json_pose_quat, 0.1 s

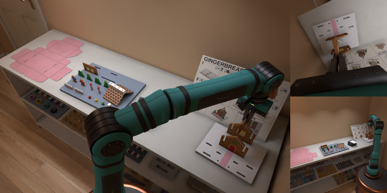R 425 -499 217, 0 1 -100, 45 89 1, 5. Camera -227 -277 959, 66 21 -72, 25 -97 -5
{"arm": {"position": [0.425, -0.499, 0.217], "rotation": [0.001, -0.230, -0.973, -0.004], "gripper": 0.005}}

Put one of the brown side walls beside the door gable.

{"arm": {"position": [0.409, -0.539, 0.187], "rotation": [0.004, -0.214, -0.977, -0.001], "gripper": 0.000}}
